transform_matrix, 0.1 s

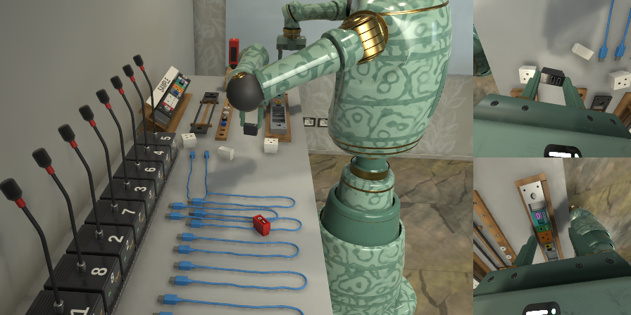R 381 -299 972, 0 1 -100, -95 -31 0, 63. L 372 151 910, 0 1 -100, 99 12 0, 44. Base. Camera -71 1377 1474, 33 -82 -47, -93 -38 1
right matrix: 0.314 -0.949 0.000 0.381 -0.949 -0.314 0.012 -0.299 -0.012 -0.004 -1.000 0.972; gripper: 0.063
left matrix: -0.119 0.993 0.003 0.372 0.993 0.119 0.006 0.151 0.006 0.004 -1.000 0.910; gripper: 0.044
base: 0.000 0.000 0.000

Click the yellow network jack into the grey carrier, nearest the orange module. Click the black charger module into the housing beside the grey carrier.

right matrix: 0.314 -0.949 0.000 0.381 -0.949 -0.314 0.013 -0.299 -0.012 -0.004 -1.000 0.972
left matrix: -0.179 0.984 0.001 0.368 0.984 0.179 -0.001 0.087 -0.001 0.001 -1.000 0.911; gripper: 0.034
